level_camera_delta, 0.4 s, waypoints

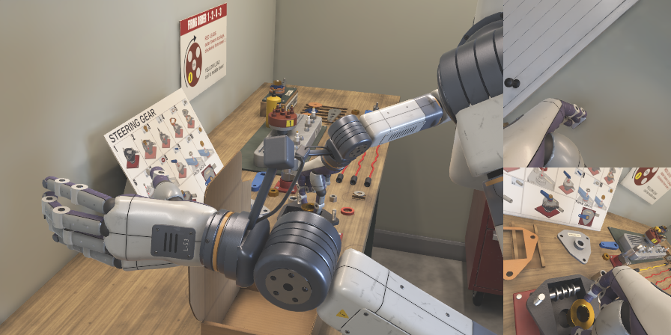R 151 615 1227, 1 100 -2, -46 3 89, 22, tips 15 21 124, 16 71 125, 6 45 62, -10 43 56, -22 41 51. L -145 267 574, -58 -3 82, 81 9 58, 96, tips 15 12 123, 21 -106 124, 4 -106 125, -13 -107 122, -28 -104 102. Base. Camera 725, 1 39 92, 100 -2 0

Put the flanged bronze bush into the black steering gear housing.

R495515505484494494485t502521494i503478494m500500500r500500500l501499501 L500500500 B500500500
